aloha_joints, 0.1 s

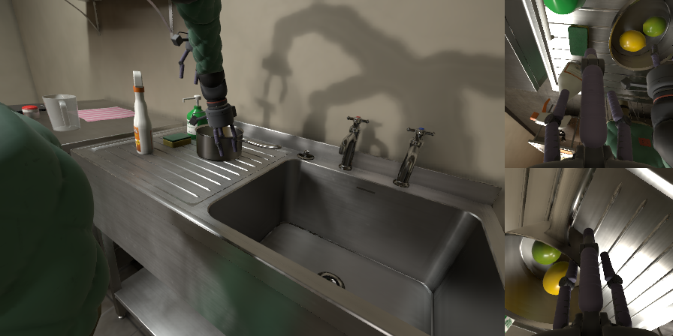R joints -22 83 11 41 -39 52 79, 678 103 328, 20 -13 -97, -53 -85 1, 41. L joints 4 64 -3 46 -30 79 34, 705 294 533, -9 15 -98, 49 -85 -18, 73. Torso joints 421. Camera 79 -394 610, 77 50 -41, 57 -82 8
[0.069, 1.111, -0.059, 0.796, -0.520, 1.379, 0.594, 0.72, -0.391, 1.453, 0.187, 0.714, -0.689, 0.900, 1.379, 0.40, 0.421]

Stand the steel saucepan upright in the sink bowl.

[0.069, 1.110, -0.058, 0.798, -0.520, 1.379, 0.595, 0.72, -0.386, 1.493, 0.180, 0.681, -0.700, 0.889, 1.384, 0.07, 0.421]
